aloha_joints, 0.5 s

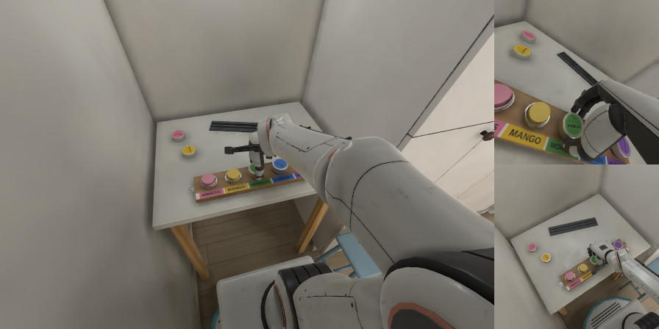R joints 4 -19 140 -16 27 6, 485 -24 57, -1 1 -100, 98 -18 -1, 58, tips 22 26 177, 34 107 178, 9 105 178, -15 61 80, -31 59 73. Torso joints 417. Camera 16 137 622, 65 -17 -74, -25 -97 0
[0.076, -0.340, 2.444, -0.271, 0.469, 0.108, 0.43, 0.022, 0.026, 0.177, 0.034, 0.107, 0.178, 0.009, 0.105, 0.178, -0.015, 0.061, 0.080, -0.031, 0.059, 0.073, 0.417]

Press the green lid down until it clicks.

[0.076, -0.357, 2.426, -0.270, 0.510, 0.085, 0.39, 0.022, 0.032, 0.177, 0.033, 0.102, 0.178, 0.009, 0.101, 0.178, -0.014, 0.057, 0.094, -0.030, 0.055, 0.085, 0.417]
